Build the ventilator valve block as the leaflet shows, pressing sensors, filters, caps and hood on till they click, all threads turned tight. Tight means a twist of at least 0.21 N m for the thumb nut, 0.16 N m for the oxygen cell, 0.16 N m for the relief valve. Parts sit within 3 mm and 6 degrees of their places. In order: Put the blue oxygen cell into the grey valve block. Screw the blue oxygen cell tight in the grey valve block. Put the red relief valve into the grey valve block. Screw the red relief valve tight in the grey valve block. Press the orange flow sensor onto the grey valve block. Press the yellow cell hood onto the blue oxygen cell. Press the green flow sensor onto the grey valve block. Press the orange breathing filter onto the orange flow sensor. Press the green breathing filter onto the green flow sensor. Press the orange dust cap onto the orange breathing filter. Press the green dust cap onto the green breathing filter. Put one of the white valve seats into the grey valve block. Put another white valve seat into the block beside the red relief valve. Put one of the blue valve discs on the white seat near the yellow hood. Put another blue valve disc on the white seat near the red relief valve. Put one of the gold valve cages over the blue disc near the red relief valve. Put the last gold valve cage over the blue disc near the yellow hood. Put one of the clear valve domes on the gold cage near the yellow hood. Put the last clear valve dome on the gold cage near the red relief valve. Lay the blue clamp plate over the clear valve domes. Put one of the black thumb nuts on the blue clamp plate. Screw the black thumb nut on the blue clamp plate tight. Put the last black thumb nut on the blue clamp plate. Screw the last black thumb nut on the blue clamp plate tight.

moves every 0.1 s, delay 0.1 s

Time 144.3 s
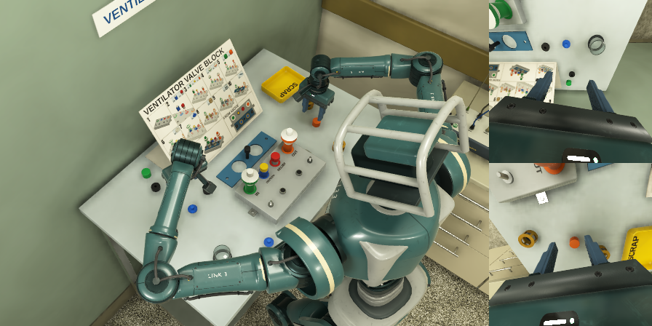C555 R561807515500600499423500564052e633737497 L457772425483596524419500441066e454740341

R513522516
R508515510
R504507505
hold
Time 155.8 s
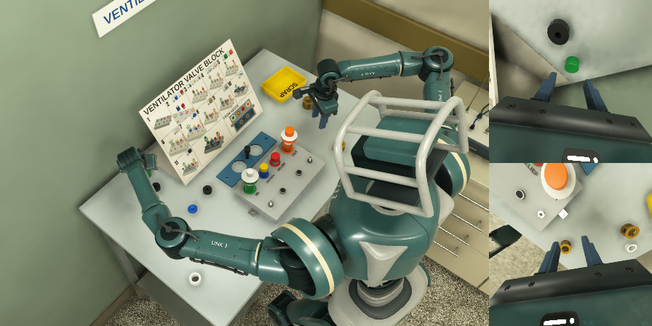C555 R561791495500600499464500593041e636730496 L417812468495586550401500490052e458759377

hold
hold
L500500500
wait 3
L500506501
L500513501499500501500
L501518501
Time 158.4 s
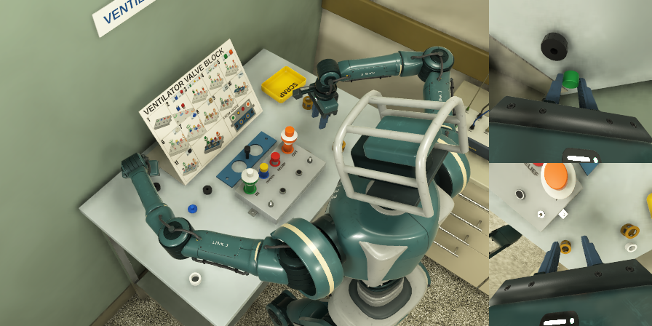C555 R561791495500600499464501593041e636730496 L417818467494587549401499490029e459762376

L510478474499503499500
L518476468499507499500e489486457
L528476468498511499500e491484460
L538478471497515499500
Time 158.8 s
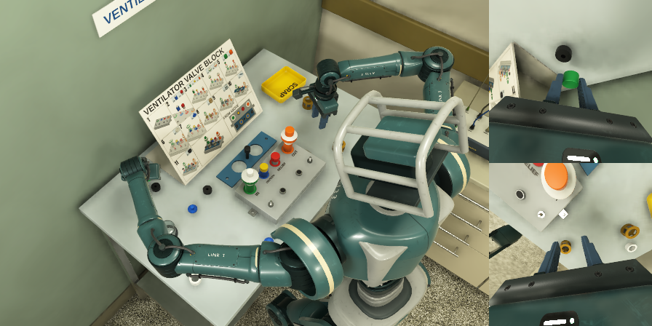C555 R561791495500600499464501593041e636730496 L424809455499588548400499498029e454756360

L544480477497517499500
L548482481498518499500
L550483485498518499500
L551483487499517500500
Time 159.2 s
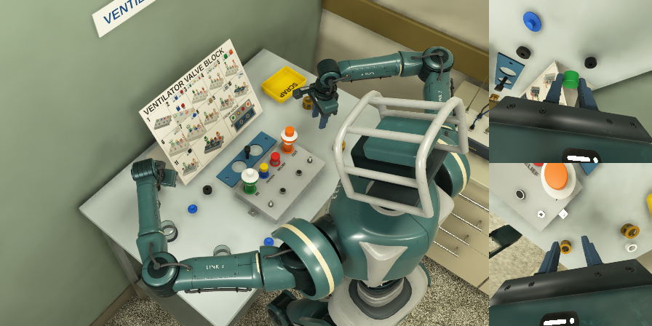C555 R561791495500600499464501593041e636730496 L446800446512589544403500526029e454753349

L552482489500516500500
L551481491500514499500
L551481492500513498500
L550480493501510499500
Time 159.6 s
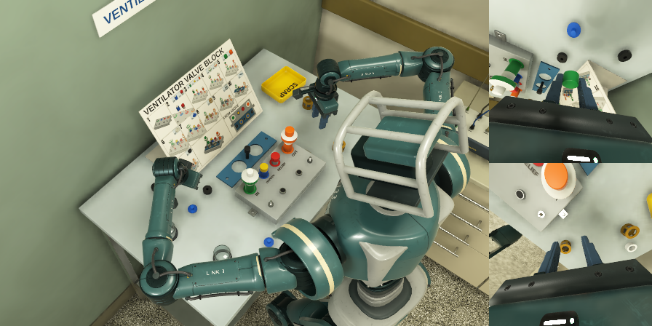C555 R561791495500600499464501593041e636730496 L465794442519589541409500542029e454751345

L549478493502507499500
L548477494502503498500
L548478496502500498500
L547480502502497498500e499492514
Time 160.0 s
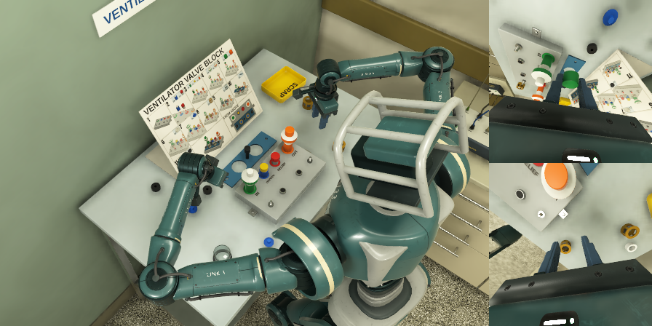C555 R561791495500600499464501593041e636730496 L485785439523588542412500547029e454749345

L546484508502496499500e498492522
L539493515501496499500
L530502519501497499500
L519507519501498499500
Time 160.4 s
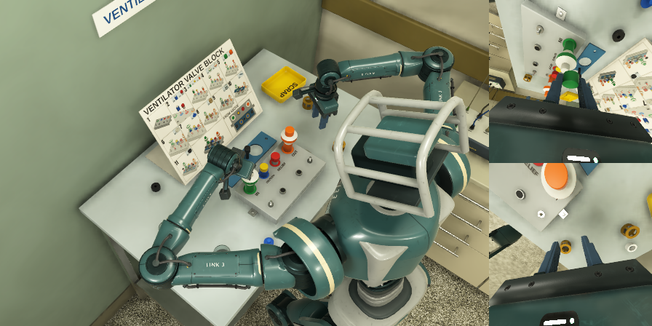C555 R561791495500600499464501593041e636730496 L501781445521587545409500542029e453747356

L511508515
L505505509
L502502504
hold
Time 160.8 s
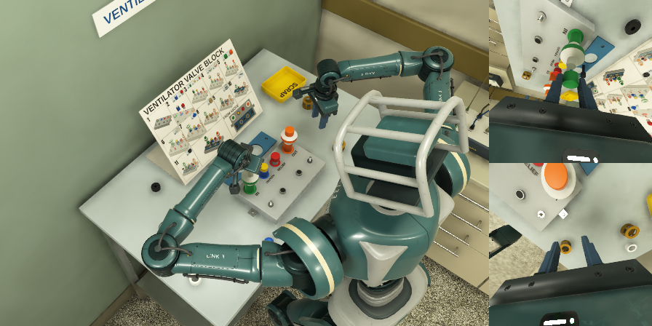C555 R561791495500600499464500593041e636730496 L504784449521586546409500541029e454748361

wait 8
L500501499
L501503499
L501505499
L501506499499500501500
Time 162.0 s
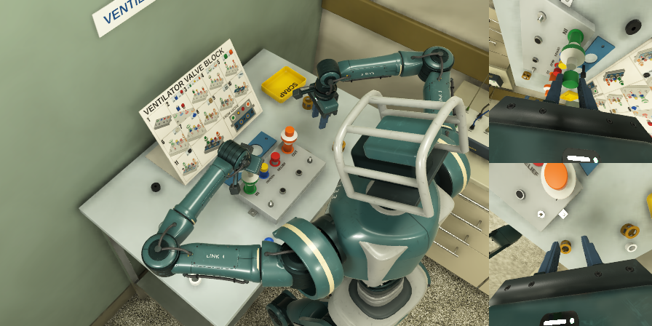C555 R561791495500600499464500593041e636730496 L504784449521586546409500541029e454749361

L501506499
L501506499
L500506499
L500505500
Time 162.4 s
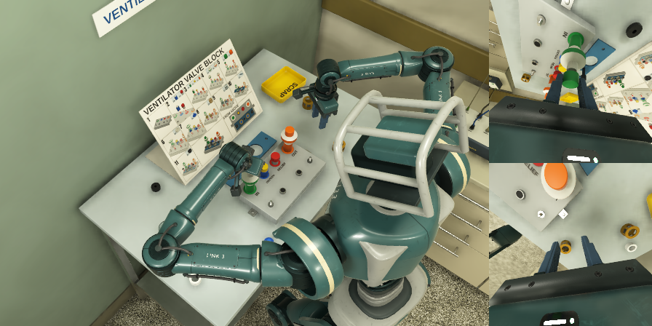C555 R561791495500600499464501593041e636730496 L504787448520587545409500541029e454750361

L500505500
L500506500
L500506500
L500506500
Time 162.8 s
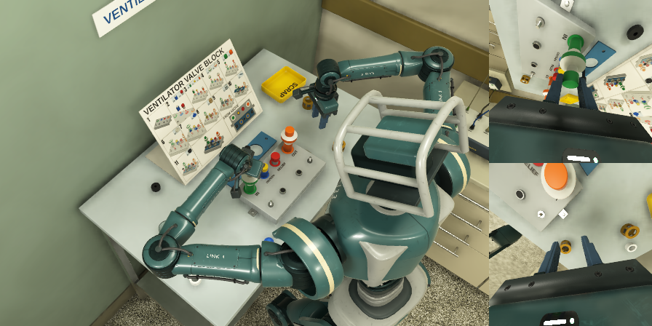C555 R561791495500600499464501593041e636730496 L504789448520587545409500541029e454751361

L500505500
L500505500
L500506500
L500506500
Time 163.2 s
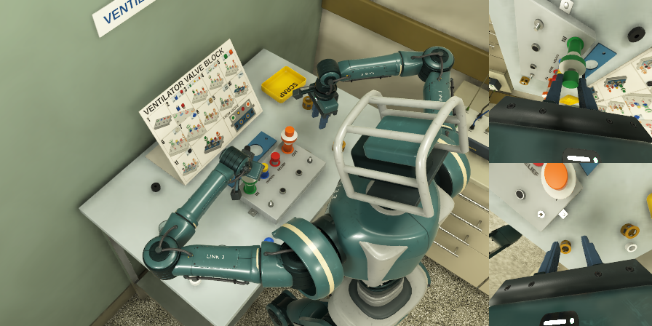C555 R561791495500600499464500593041e636730496 L504791448520587545409500541029e454752361

L500505500
hold
hold
L500506500
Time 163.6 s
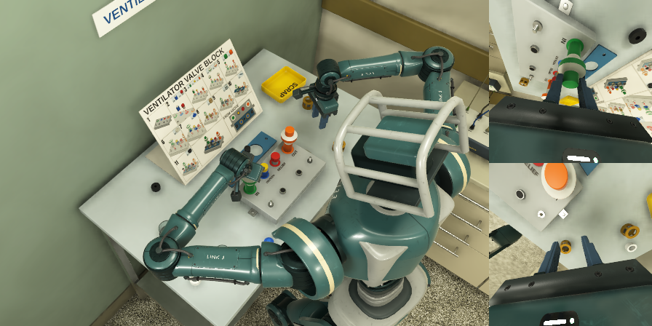C555 R561791495500600499464500593041e636730496 L504793448520587545409500541029e454752360

L500510500
L500513499
L500515500
hold
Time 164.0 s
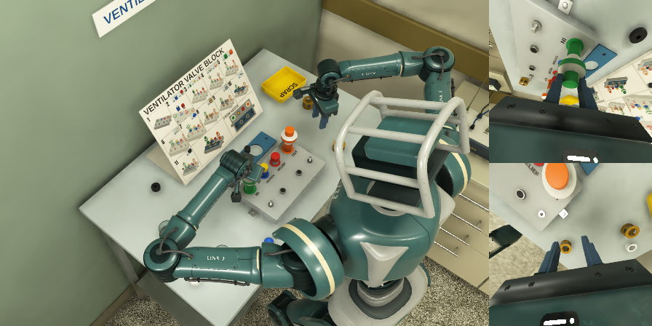C555 R561791494500600500464500593041e636730496 L504793448520586547409499541029e454753360

L500516499
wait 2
L500509500
L500503500
L500500500
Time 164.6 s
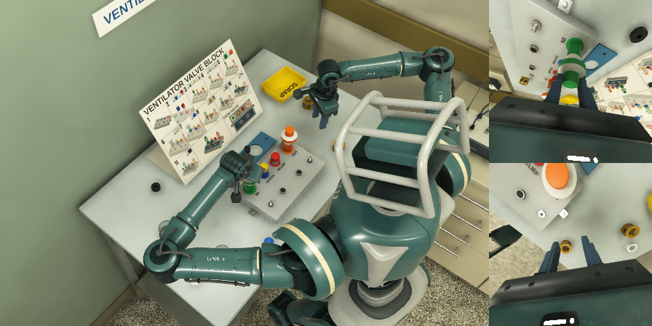C555 R561792495500600499464500593041e636730496 L504793448520586546409499541029e454753360

L500497500
hold
hold
L500500500
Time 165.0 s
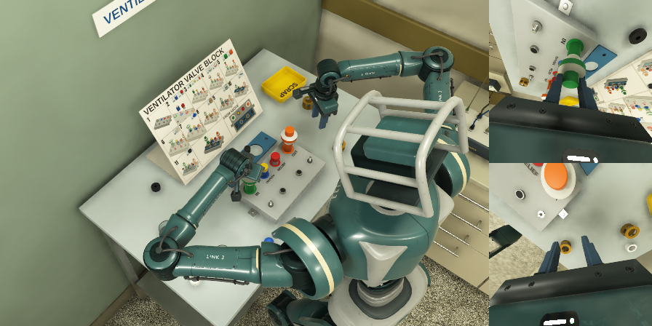C555 R561791495500600499464501593041e636730496 L504793448520587545409500541029e454753361

hold
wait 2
L500500500500500500513
hold
hold
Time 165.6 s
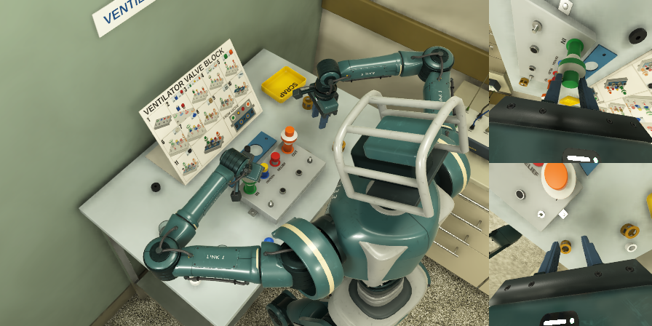C555 R561791495500600499464500593041e636730496 L504793448520587545409499541040e454753361

hold
L500499500500500500514
L500490500
L499479499
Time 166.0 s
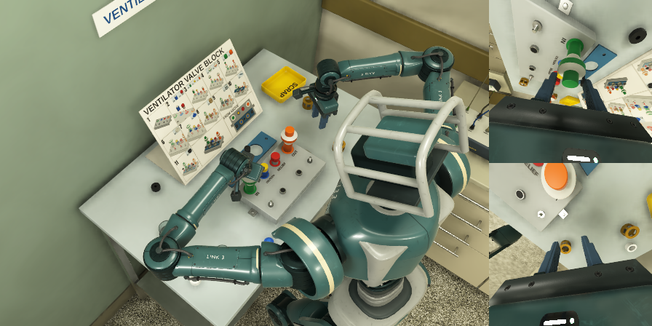C555 R561791495500600499464501593041e636730496 L504791448520587545409499541056e454752361

L488478493498501501500
L473485486495502502500
L461497477494503502500
L456507470494505503500
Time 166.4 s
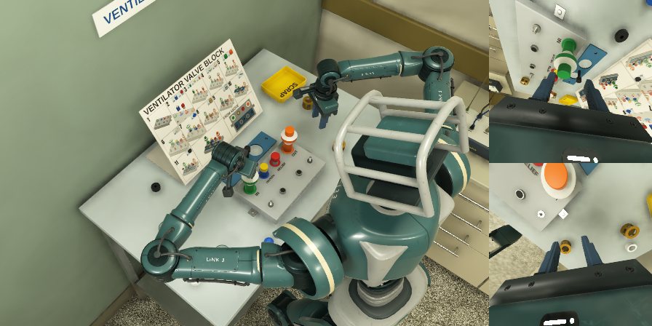C555 R561791495500600499464501593041e636730496 L495785443519589540410500544056e453748354

L458516464494507503500
L462519461496509502500
L469521457497510501500
L475522453499511501500
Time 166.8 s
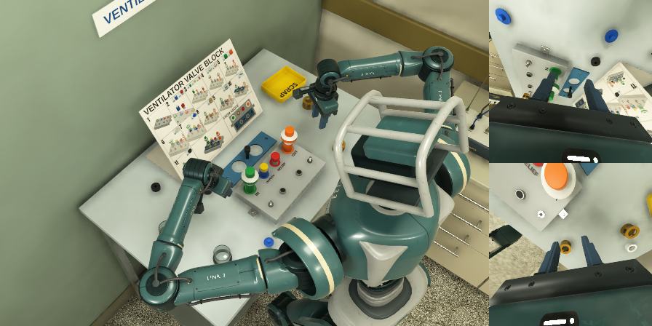C555 R561791495500600499464501593041e636730496 L478793425522592532417500556056e455749336

L481522450499512501500
L485520448499513500500
L489518446499513501500
L490517444498512502500
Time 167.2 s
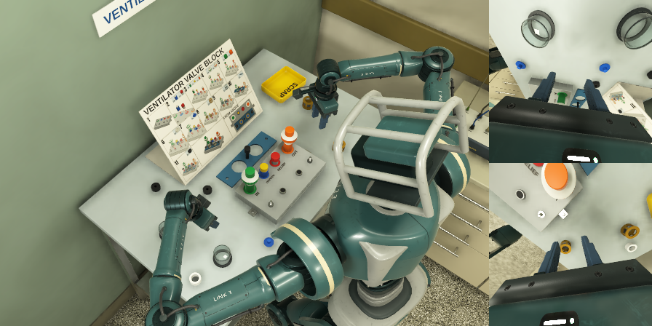C555 R561791495500600499464501593041e636730496 L472801406526592528427500568056e463745316

L491515444496512504500
L490515445495511505500
L489516452495509505500e521491474
L489518460495507504500
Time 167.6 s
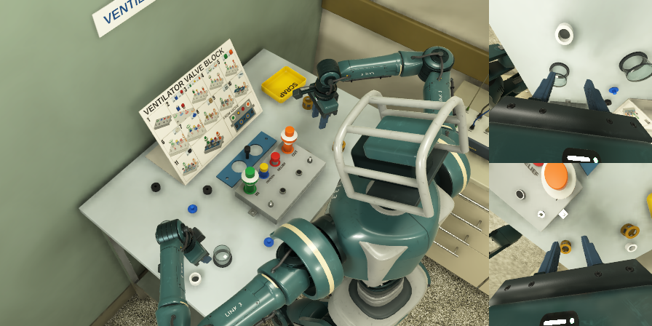C555 R561791495500600499464501593041e636730496 L468808382523596519438500579056e473740302

L489518472497505503500
L490517482498503502500
L494512492
L498505498
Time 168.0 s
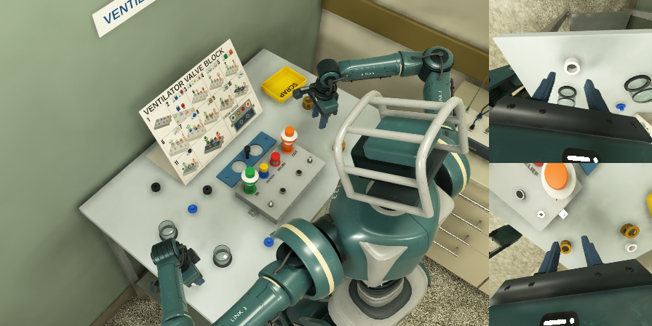C555 R561791495500600499464500593041e636730496 L465814375521596516441500581056e475738299

hold
hold
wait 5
L500506501
L500512501
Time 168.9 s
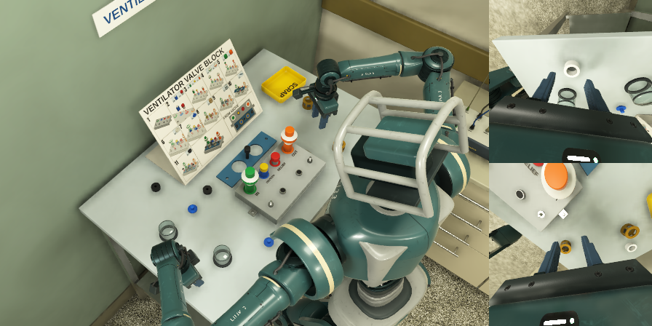C555 R561791495500600499464500593041e636730496 L464814375521596515441500581056e475739300

L500517501
L501518500
L501515500
L500511500
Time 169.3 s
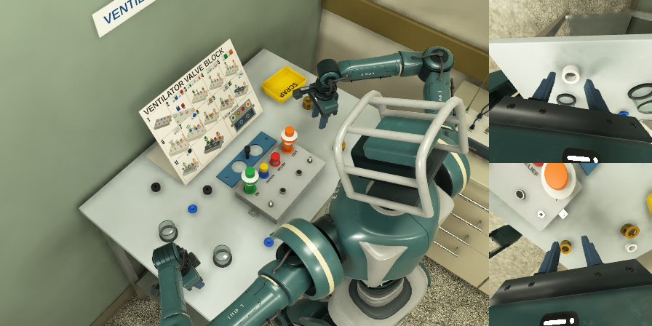C555 R561791495500600499464500593041e636730496 L465822376521596515441500581056e473740302

L499506500
hold
hold
L501500500500500500474
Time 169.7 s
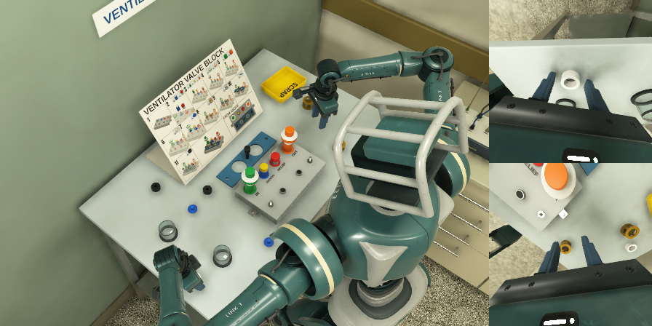C555 R561791495500600499464500593041e636730496 L464823376521596515441500581056e473740302

hold
L500500499
hold
hold
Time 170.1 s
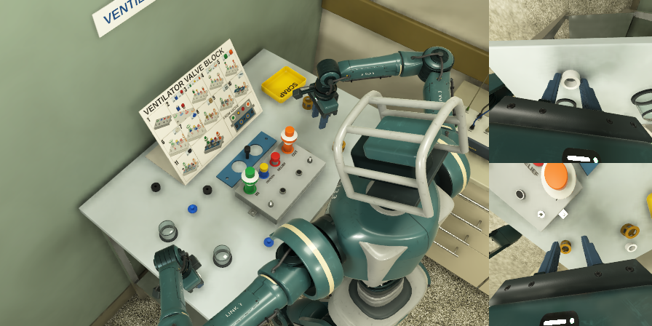C555 R561791495500600499464501593041e636730496 L465823376521596515441500581033e473740302

hold
L500500500500500500497
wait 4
L500490501
L501479502
L503468504500501500500
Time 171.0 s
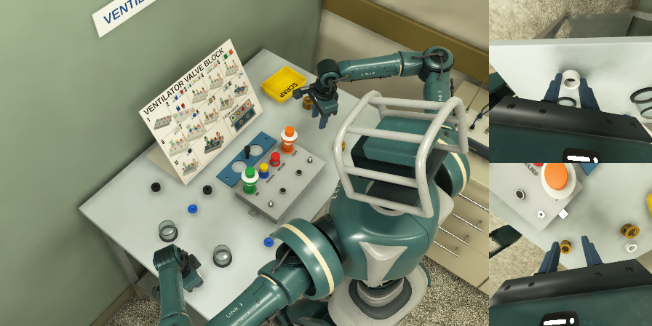C555 R561791495500600499464501593041e636730496 L465818376521597515441500581032e474739301

L506462508501502499500
L512460517503506496500
L520463527504509494500
L528474536504512492500
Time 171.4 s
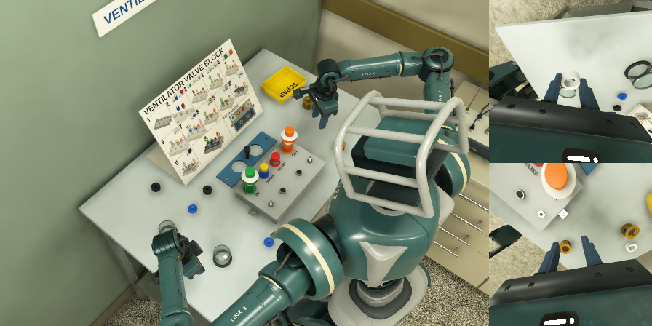C555 R561791495500600499464500593041e636730496 L470803382527595517448500585032e473739302

L533486541504514492500
L536496543504514492500
L537501542503513493500
L538503541502512496500e476516547
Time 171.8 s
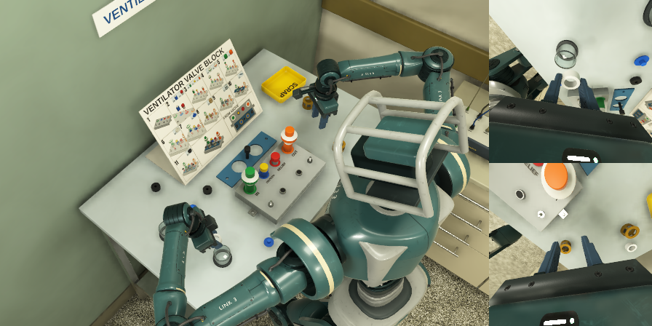C555 R561791495500600499464500593041e636730496 L486800401541590514468500595032e462746317

L539504540501510498500e479515551
L540503539500508500500e482512553
L539503538500506501500
L539502538500503502500
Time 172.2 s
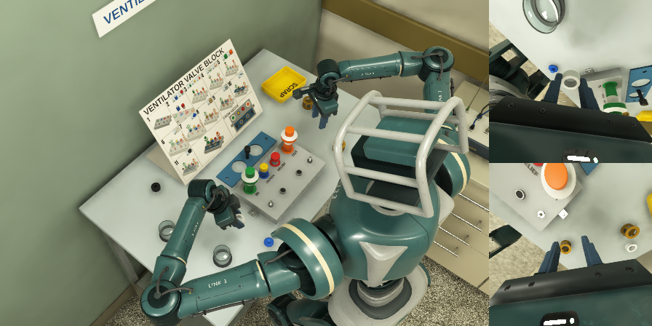C555 R561791495500600499464500593041e636730496 L500801415542590509478500598032e455752339

L539501537500501503500
L538498537500499505500
L538497538499497506500
L537497538499494507500e510497564
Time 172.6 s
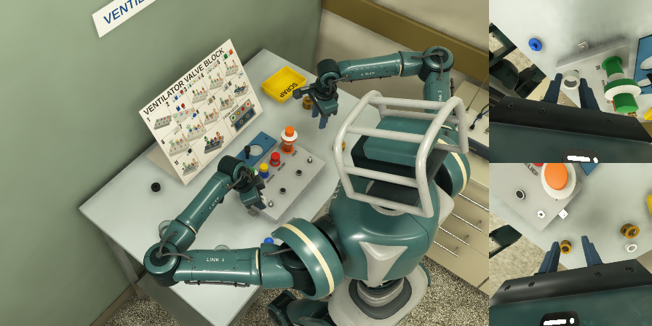C555 R561791495500600500464500593041e636730496 L516801431536593508477500597032e455755365

L535500537498492507500
L529507531499491507500
L523514524499492505500
L514518514499495503500
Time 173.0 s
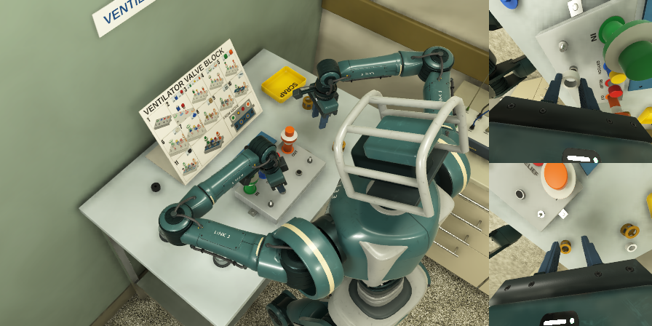C555 R561791495500600499464500593041e636730496 L530805445525597509465500594032e462755387

L508518507
L503512502
hold
hold
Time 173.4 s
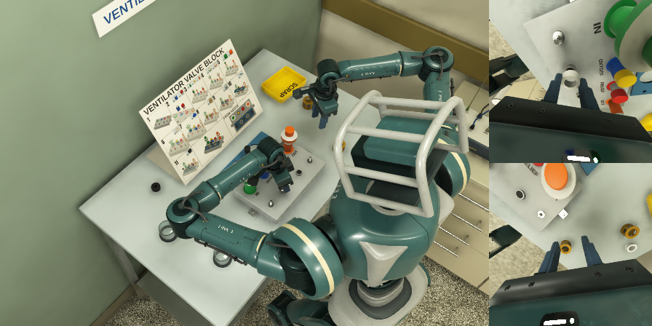C555 R561791495500600499464500593041e636730496 L531809446524597509464500593032e464757390

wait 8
L500501499
L499503498
L499504498
L499505499
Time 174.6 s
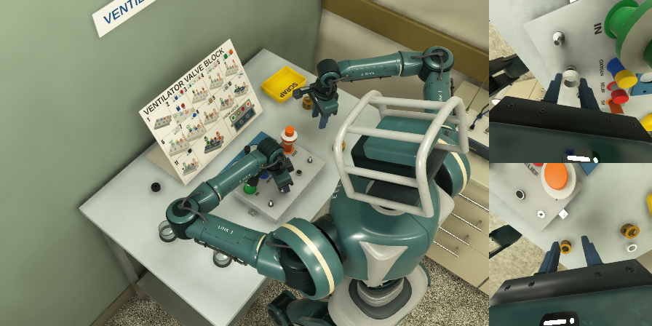C555 R561791495500600499464501593041e636730496 L531809445524597509464500593032e463758389

L500506499
L500506500
L500505500
L500505500
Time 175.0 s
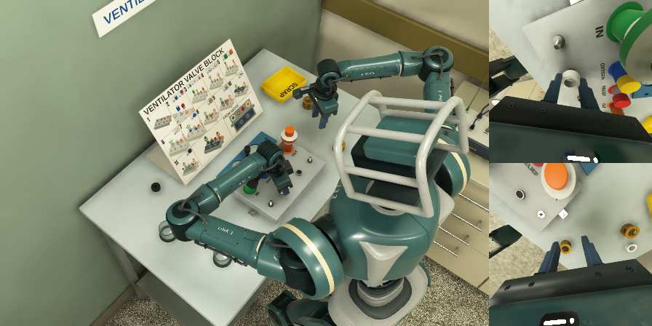C555 R561791495500600499464500593041e636730496 L530812445524597509464500593032e463759389

L500505500
L500505500
L500505500
L500506500
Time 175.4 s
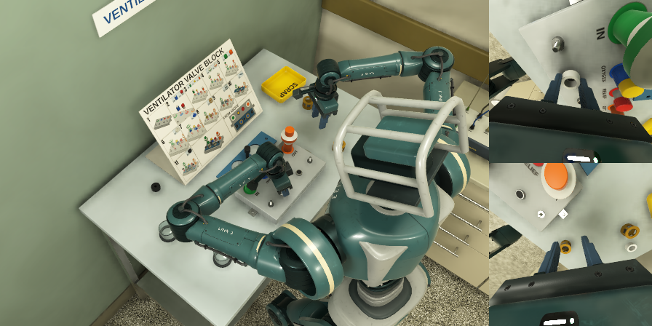C555 R561791495500600499464500593041e636730496 L531814445524597509464500593032e464760389

L500504500
hold
hold
L500502500500500500514
hold
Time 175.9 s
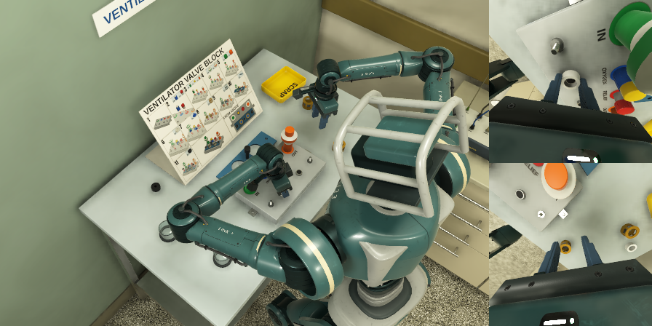C555 R561791495500600499464500593041e636730496 L530815445524597509464500593033e464761389

hold
hold
R503497503500501500515 L500494500
R507491509 L500485499
